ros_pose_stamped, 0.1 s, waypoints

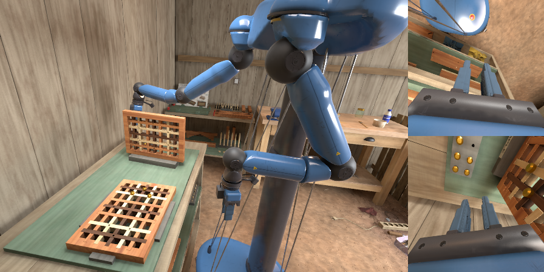R 631 -530 1024, 15 7 -99, -22 97 4, 25. L 183 198 942, 0 0 -100, 0 100 0, 24. Base. Camera 361 742 1472, -13 -91 -38, -99 11 6
right_pose: {position: {x: 0.6309, y: -0.5303, z: 1.0242}, orientation: {x: -0.110, y: 0.991, z: 0.026, w: 0.077}}
right_gripper: {position: 0.0252}
left_pose: {position: {x: 0.1829, y: 0.1977, z: 0.9420}, orientation: {x: 0.000, y: 1.000, z: -0.001, w: 0.001}}
left_gripper: {position: 0.0239}
base: {forward: 0.0000, left: 0.0000, turn_left: 0.000}

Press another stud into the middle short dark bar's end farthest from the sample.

right_pose: {position: {x: 0.5957, y: -0.5454, z: 0.9838}, orientation: {x: -0.124, y: 0.988, z: 0.011, w: 0.087}}
left_pose: {position: {x: 0.1831, y: 0.1981, z: 0.9415}, orientation: {x: -0.005, y: 1.000, z: 0.000, w: 0.002}}
base: {forward: 0.0001, left: 0.0000, turn_left: 0.000}
